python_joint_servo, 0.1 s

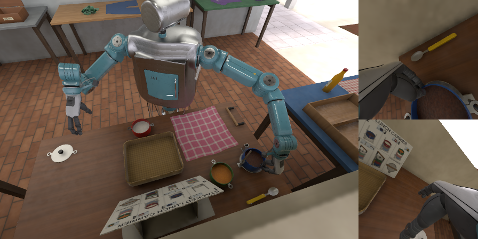R joints 53 37 -19 118 46 -108 27, 501 -249 1078, 0 0 -100, 98 17 0, 96, tips 15 -12 123, 21 106 124, 4 106 125. L joints 60 77 -75 61 85 -58 37, 396 637 846, -27 -32 -91, -56 -71 42, 0, tips 15 -38 124, 21 -53 125, 5 -52 124. Torso joints 323. Base. Camera 826 274 1664, -60 -14 -79, -25 97 1
right.servo_j([0.926, 0.638, -0.330, 2.066, 0.803, -1.877, 0.468])
right.gripper.move(0.096)
right.move_thumb(0.015, -0.012, 0.123)
right.move_index(0.021, 0.106, 0.124)
right.move_middle(0.004, 0.106, 0.125)
left.servo_j([1.042, 1.343, -1.309, 1.058, 1.489, -1.019, 0.642])
left.gripper.move(0.000)
left.move_thumb(0.015, -0.038, 0.124)
left.move_index(0.021, -0.053, 0.125)
left.move_middle(0.005, -0.052, 0.124)
torso.move(0.323)
base.move(0.000, 0.000, 0.000)

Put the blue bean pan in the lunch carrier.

left.servo_j([1.044, 1.343, -1.307, 1.056, 1.490, -1.025, 0.639])
left.move_thumb(0.015, -0.037, 0.124)
left.move_index(0.021, -0.054, 0.125)
left.move_middle(0.005, -0.053, 0.124)
